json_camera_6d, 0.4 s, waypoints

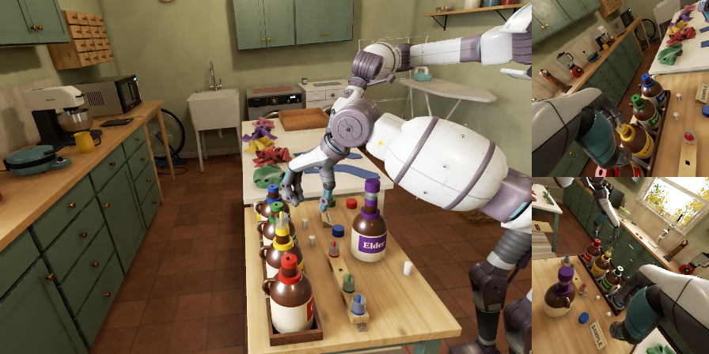R 274 -136 1061, 8 90 42, -83 29 -47, 41, tips 22 27 153, 34 89 155, 9 88 154. L 112 61 780, 6 91 42, 80 21 -56, 50, tips 21 -23 153, 34 -93 155, 9 -93 154. Camera 664, -8 -90 -42
{"right": {"position": [0.274, -0.136, 1.061], "rotation": [0.548, 0.314, -0.775, -0.833, 0.292, -0.471], "gripper": 0.041, "thumb": [0.022, 0.027, 0.153], "index": [0.034, 0.089, 0.155], "middle": [0.009, 0.088, 0.154]}, "left": {"position": [0.112, 0.061, 0.780], "rotation": [0.599, -0.371, 0.710, 0.799, 0.208, -0.565], "gripper": 0.050, "thumb": [0.021, -0.023, 0.153], "index": [0.034, -0.093, 0.155], "middle": [0.009, -0.093, 0.154]}}

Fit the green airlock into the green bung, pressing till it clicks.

{"right": {"position": [0.274, -0.136, 1.062], "rotation": [0.548, 0.315, -0.775, -0.833, 0.292, -0.470], "gripper": 0.041, "thumb": [0.022, 0.027, 0.153], "index": [0.034, 0.089, 0.155], "middle": [0.009, 0.089, 0.154]}, "left": {"position": [0.213, 0.185, 0.809], "rotation": [0.600, -0.377, 0.705, 0.797, 0.204, -0.569], "gripper": 0.050, "thumb": [0.021, -0.022, 0.153], "index": [0.034, -0.093, 0.155], "middle": [0.009, -0.093, 0.154]}}
